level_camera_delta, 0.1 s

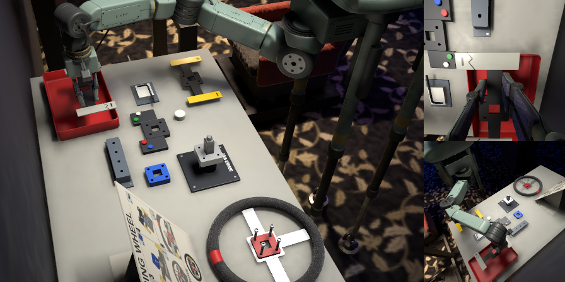R -318 891 1040, 2 100 0, -93 1 -36, 27. Base. Camera 1844, 3 71 70, 100 -4 0

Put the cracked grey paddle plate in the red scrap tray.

R467515520501500501473 B500500500
